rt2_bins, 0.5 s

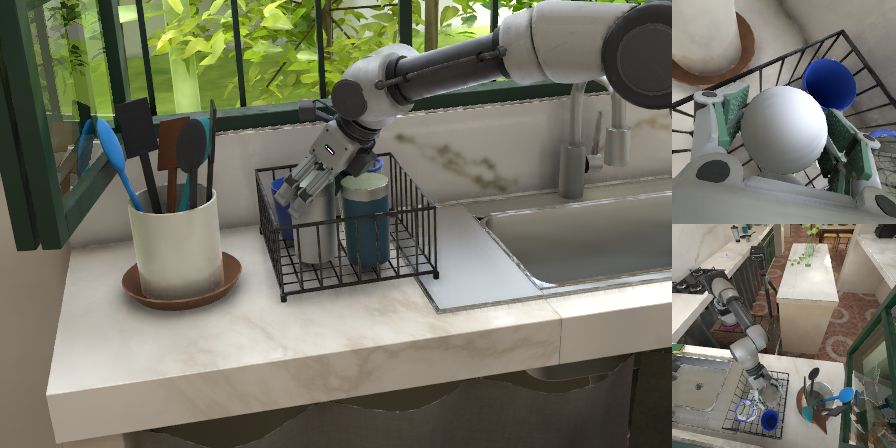R 874 446 118, 44 43 -79, 70 -71 0, 83. Camera -368 633 609, 90 -16 -40, -20 -98 -5

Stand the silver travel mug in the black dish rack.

0 115 117 190 128 128 128 9
